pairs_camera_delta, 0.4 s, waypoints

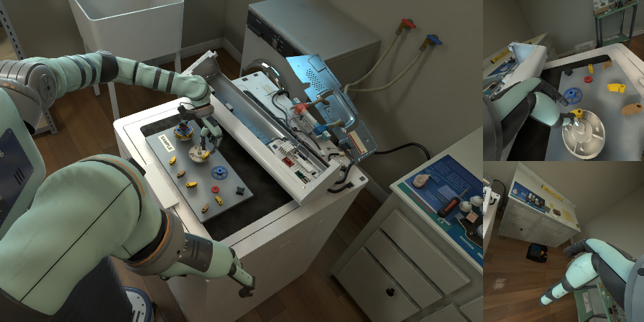R -46 150 441, -11 62 77, 99 14 3, 81, tips 13 -10 103, 18 89 104, 3 90 105. L -112 -39 1176, -29 83 48, -88 -42 21, 10, tips 13 -23 104, 13 -54 105, 5 -38 53. Base. Camera 969, 11 -62 -77

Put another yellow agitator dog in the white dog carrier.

R: position x=+0 y=+0 z=+0 rotation rx=+0.1 ry=+0.1 rz=+0.0 | L: position x=-3 y=+7 z=-34 rotation rx=-1.5 ry=+6.6 rz=+7.7 grip=+3 thumb thumb_x=+0 thumb_y=+2 thumb_z=+0 index index_x=+0 index_y=-3 index_z=+0 middle middle_x=+0 middle_y=+2 middle_z=+8 | base forward=+0 left=+0 turn_left=+0.0
